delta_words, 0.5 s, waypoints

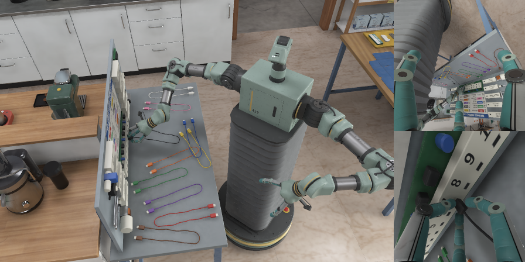R -425 1396 1221, -80 60 -11, 59 80 7, 23, tips 0 -16 147, 19 10 146, -18 10 146. L 285 1205 711, -41 85 34, -23 27 -94, 142, tips 0 82 147, 71 -41 147, -71 -41 147. Base. Camera 1491, -3 74 67, 100 4 0

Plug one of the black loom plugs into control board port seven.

R right 20 up 20 away 14 cw 2 open 2t500497500i500500500m500500500 L left 1
